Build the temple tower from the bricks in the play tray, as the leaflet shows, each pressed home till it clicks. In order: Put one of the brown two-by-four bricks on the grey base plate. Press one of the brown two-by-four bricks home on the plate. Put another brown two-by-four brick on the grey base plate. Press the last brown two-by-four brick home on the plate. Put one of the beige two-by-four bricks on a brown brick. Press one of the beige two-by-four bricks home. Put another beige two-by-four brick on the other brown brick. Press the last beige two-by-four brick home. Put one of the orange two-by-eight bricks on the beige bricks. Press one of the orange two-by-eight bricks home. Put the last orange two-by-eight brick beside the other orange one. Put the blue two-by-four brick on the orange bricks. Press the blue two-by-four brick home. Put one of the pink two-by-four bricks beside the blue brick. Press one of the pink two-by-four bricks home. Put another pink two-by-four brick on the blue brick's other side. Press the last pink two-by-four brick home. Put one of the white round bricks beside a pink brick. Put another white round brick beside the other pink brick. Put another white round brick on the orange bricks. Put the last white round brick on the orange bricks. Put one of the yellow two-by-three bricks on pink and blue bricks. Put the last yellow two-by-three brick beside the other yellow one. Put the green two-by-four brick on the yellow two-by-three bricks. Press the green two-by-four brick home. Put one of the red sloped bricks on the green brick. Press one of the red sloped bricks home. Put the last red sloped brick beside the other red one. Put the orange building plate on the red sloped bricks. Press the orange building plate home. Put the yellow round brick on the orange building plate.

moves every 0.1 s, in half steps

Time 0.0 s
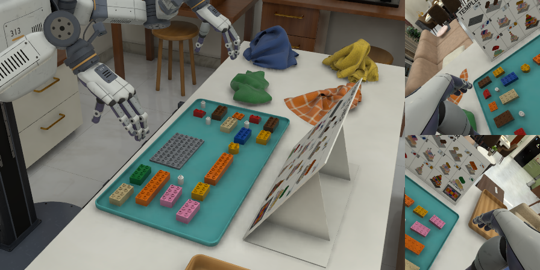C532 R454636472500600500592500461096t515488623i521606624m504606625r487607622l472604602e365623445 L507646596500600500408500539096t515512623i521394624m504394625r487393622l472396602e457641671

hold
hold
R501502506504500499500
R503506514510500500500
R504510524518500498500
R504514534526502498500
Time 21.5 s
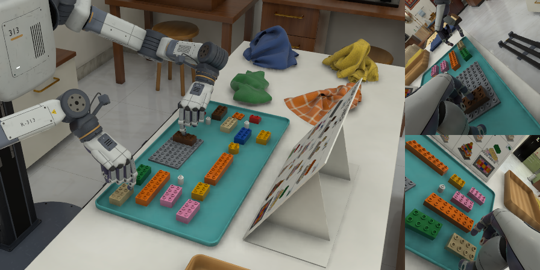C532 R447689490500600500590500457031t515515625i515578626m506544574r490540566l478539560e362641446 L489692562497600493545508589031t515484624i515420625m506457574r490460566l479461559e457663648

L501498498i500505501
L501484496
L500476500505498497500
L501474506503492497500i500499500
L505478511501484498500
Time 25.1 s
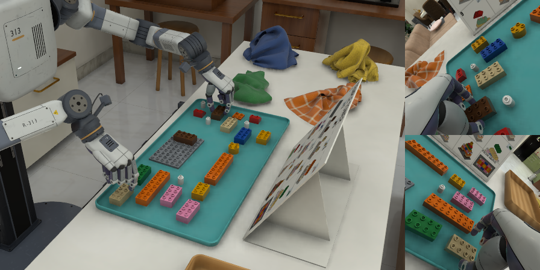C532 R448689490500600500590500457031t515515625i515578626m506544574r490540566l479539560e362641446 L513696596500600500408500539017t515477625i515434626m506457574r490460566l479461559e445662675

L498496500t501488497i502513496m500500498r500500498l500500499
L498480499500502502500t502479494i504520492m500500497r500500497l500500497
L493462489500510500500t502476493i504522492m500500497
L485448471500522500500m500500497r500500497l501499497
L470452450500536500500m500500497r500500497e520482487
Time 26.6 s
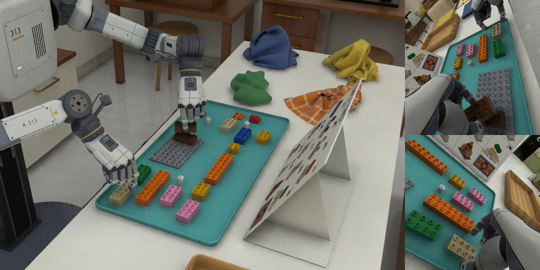C532 R448689490500600500590500457031t515515625i515578626m506544574r490540566l478539560e362641446 L485684551500600500500500600016t516476624i516435625m506456563r490458556l478459551e458661648

L452514417498560500500
L456514424500554500500
L460514435500548500500
L473512453498536500500
L483514469498524500500
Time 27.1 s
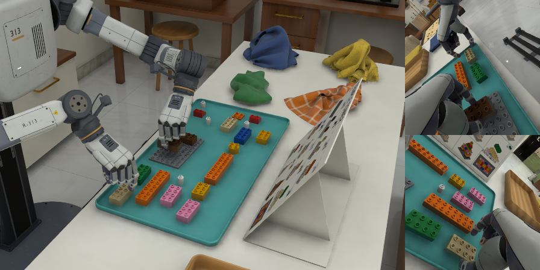C532 R448689490500600500590500457031t515515625i515578626m506544574r490540566l478539560e362641446 L475688534499600500541501591016t516476624i516435625m506455563r490457556l478458551e460661629

L490510484500512498500
L494506493
L500502498500502500500
L500500500
hold
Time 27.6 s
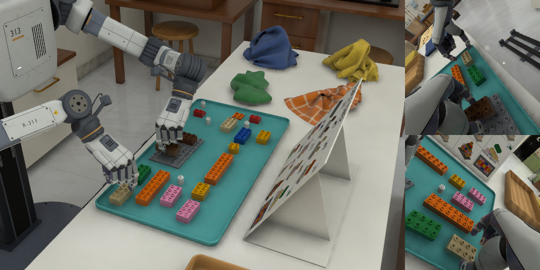C532 R448689490500600500590500457031t515515625i515578626m506544574r490540566l478539560e362641446 L474689533500600500545500589016t516476624i516435625m506455563r490457556l478458551e460661626

L500502500
L502512501500498500500
L502522501
L502522501
L502516500
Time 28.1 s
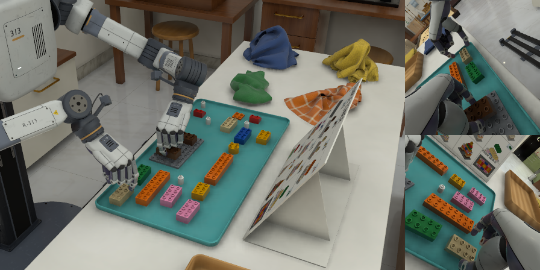C532 R448689490500600500590500457031t515515625i515578626m506544574r490540566l478539560e362641446 L475692533500600500544500590016t516476624i516435625m506455563r490457556l478458551e459663627

L499510496
L499506496
L501502498
L504502501
L503502503
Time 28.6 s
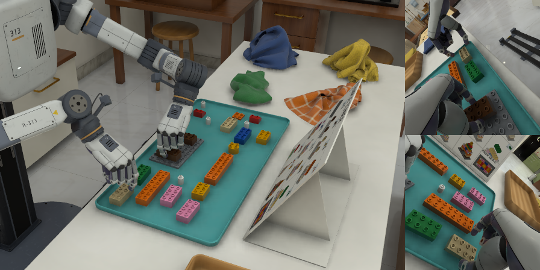C532 R448689490500600500590500457031t515515625i515578626m506544574r490540566l478539560e362641446 L475693533500600500544500590016t516475624i516435625m506455563r490457556l478458551e459663626

L499502506
L497502505
L496500499
L497500497
L499502494
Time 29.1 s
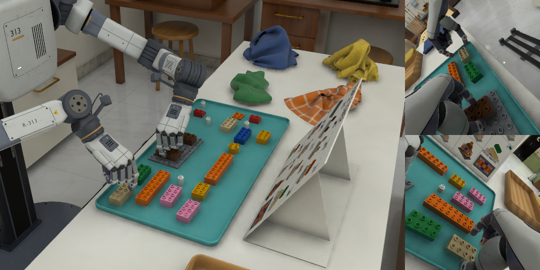C532 R448689490500600500590500457031t515515625i515578626m506544574r490540566l479539560e362641446 L475694533500600500544500590016t516476624i516435625m506455563r490457556l478458551e459664627

L501504498
L502506501
L503508503
hold
L502508501502498500500
hold
